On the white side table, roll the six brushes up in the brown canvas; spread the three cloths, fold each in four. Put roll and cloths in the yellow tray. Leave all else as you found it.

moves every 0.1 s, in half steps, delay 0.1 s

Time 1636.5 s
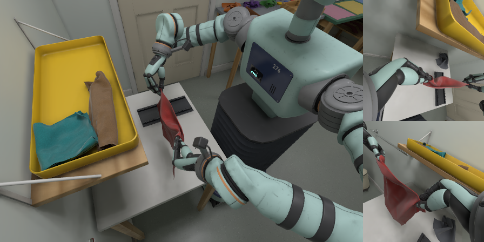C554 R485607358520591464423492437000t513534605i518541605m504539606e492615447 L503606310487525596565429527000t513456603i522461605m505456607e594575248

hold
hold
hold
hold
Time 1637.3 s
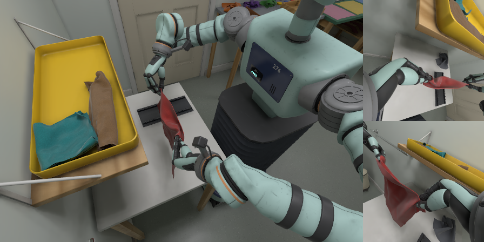C554 R485607358520591464423492437000t513534605i518541605m504539606e492615447 L503606311487525596565429527000t513456603i522461605m505456607e594575248

hold
hold
hold
hold
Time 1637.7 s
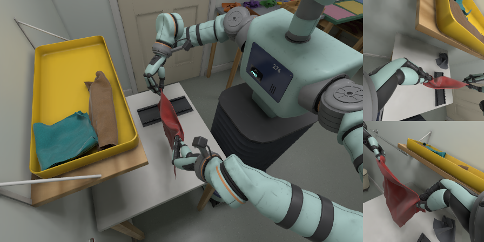C554 R485607358520591464423492437000t513534605i518541605m504539606e492615447 L503606311487525596565429527000t513456603i522461605m505456607e594575248

hold
hold
hold
hold
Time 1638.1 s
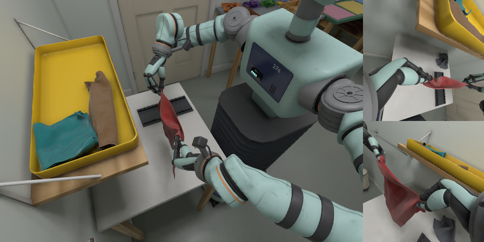C554 R485607358520591464423492437000t513534605i518541605m504539606e492615447 L503606311487525596565429527000t513456603i522461605m505456607e594575248

hold
R494500499499500502500 L496496498498500504500
R485500495498500504500 L489496495496500509500
R480502490496500507500 L486500493493500510500
R477504488496500509500 L484500492492500512500
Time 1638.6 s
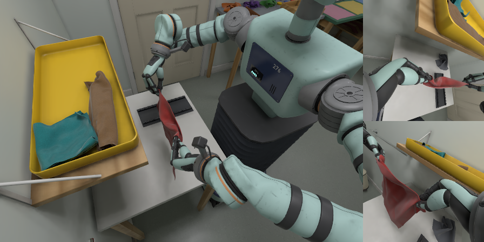C554 R483608357518591464423491437000t513534605i518541605m504539606e492615447 L502606310486526596568432528000t513456603i522461605m505456607e594575248

R475506488496500509500 L484500492494498513500
R475506488496500509500 L484502492494498513500
R479508489495500511500e513530484 L486502493494500513500
R481508493495500511500e513532487 L487502494495498511500
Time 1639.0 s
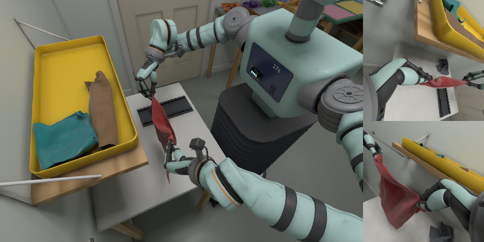C554 R477609354513591461424484437000t513534605i518541605m504539606e493619444 L498607308483530594573440532000t513456603i522461605m505457607e592577248

R485510495495500511500 L490504497496498509500
R493510496495500511500 L494506499
R500514500495500511500 L500508500498500504500
R507518504495500511500 L504514502
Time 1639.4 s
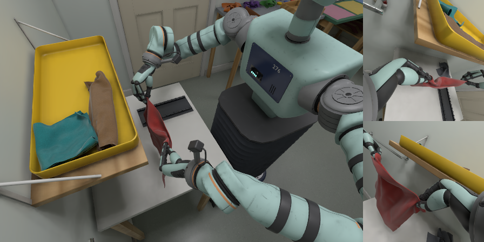C554 R473612352506590458425476438000t513534605i518541605m504539606e496626442 L495608306481531593576445534000t513456603i522461605m505457607e591578248

R513522506495500511500 L507520504
R514524507496500509500 L510524507
R516526508496500509500 L511528505
R518528509496500509500 L513530506
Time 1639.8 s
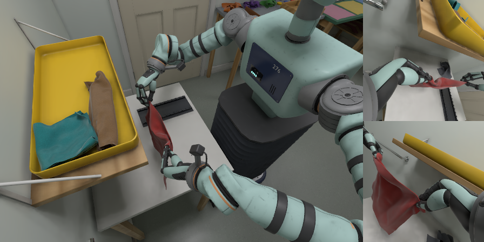C554 R475617353499589454428468439000t513534605i518541605m504539605e502632444 L496613307481532593577446534000t513456603i522461605m505457607e592580248

R520530510496500507500 L516530508501500498500
R521530511496500507500 L520528510
R525530512498500508500 L523530512500500496500
R530532512498500508500 L527530513501500494500
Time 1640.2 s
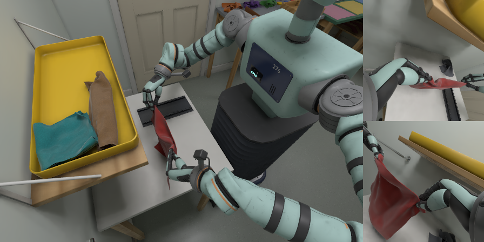C554 R479624354493587451430461440000t513534605i518541605m504538605e509640448 L499621308481531593576445534000t513456603i522461605m505457607e594583248

R531532513497500505500 L530532515503500495500
R532534516497500505500 L532534516503500495500
R532534516497500505500 L533534514504500493500
R533534514497500505500 L533534514504500493500
